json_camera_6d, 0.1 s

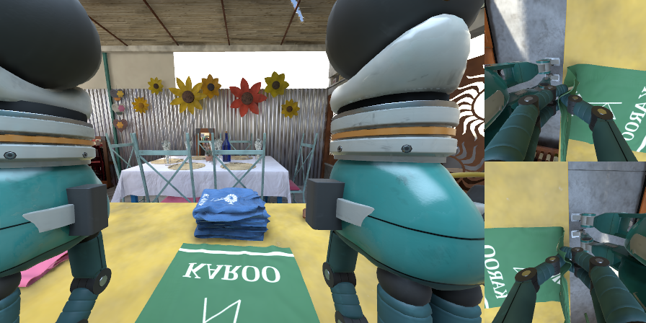R 89 145 115, -2 100 6, 1 6 -100, 0, tips 0 -5 146, 12 -1 146, -12 3 146. L -138 148 115, 0 100 5, 0 -5 100, 0, tips 0 0 144, 12 -4 147, -12 -3 147. Base. Head 0 10. Camera 1098, 0 -99 -17
{"right": {"position": [0.089, 0.145, 0.115], "rotation": [1.000, 0.017, 0.009, 0.008, 0.057, -0.998], "gripper": 0.000, "thumb": [0.000, -0.005, 0.146], "index": [0.012, -0.001, 0.146], "middle": [-0.012, 0.003, 0.146]}, "left": {"position": [-0.138, 0.148, 0.115], "rotation": [-1.000, 0.001, 0.002, 0.002, -0.047, 0.999], "gripper": 0.000, "thumb": [0.000, 0.000, 0.144], "index": [0.012, -0.004, 0.147], "middle": [-0.012, -0.003, 0.147]}, "base": [0.000, 0.000, 0.000], "head": [0.000, 0.174]}

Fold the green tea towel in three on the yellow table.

{"right": {"position": [0.090, 0.141, 0.124], "rotation": [1.000, 0.013, 0.006, 0.006, 0.017, -1.000], "gripper": 0.000, "thumb": [0.000, 0.021, 0.130], "index": [0.012, -0.019, 0.135], "middle": [-0.012, -0.016, 0.136]}, "left": {"position": [-0.139, 0.144, 0.126], "rotation": [-1.000, -0.001, 0.011, 0.011, -0.008, 1.000], "gripper": 0.000, "thumb": [0.000, -0.020, 0.131], "index": [0.012, 0.017, 0.136], "middle": [-0.012, 0.017, 0.135]}, "base": [0.000, 0.000, 0.000], "head": [0.000, 0.174]}
